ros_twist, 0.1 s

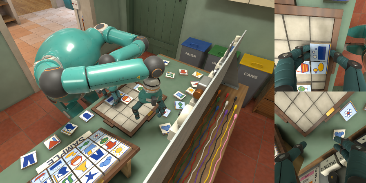R 589 -238 135, 0 0 -100, 80 60 0, 74, tips 0 -46 146, 12 44 147, -12 45 147. L 350 -147 41, -4 2 -100, -97 25 5, 51, tips 0 34 145, 12 -34 147, -12 -34 147. Base. Camera 701 -652 657, -27 68 -68, 92 38 2

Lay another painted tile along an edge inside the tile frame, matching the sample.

right_twist: {linear: {x: 0.022, y: 0.012, z: -0.020}, angular: {x: 0.00, y: 0.00, z: 0.00}}
right_gripper: {position: 0.074}
right_thumb: {thumb_x: 0.000, thumb_y: 0.000, thumb_z: 0.000}
right_index: {index_x: 0.000, index_y: 0.000, index_z: 0.000}
right_middle: {middle_x: 0.000, middle_y: 0.000, middle_z: 0.000}
left_twist: {linear: {x: 0.000, y: 0.000, z: 0.000}, angular: {x: 0.00, y: 0.00, z: 0.00}}
left_gripper: {position: 0.036}
left_thumb: {thumb_x: 0.000, thumb_y: 0.020, thumb_z: 0.007}
left_index: {index_x: 0.000, index_y: -0.018, index_z: 0.005}
left_middle: {middle_x: 0.000, middle_y: -0.018, middle_z: 0.005}
cmd_vel: {linear: {x: 0.000, y: 0.000}, angular: {z: 0.00}}
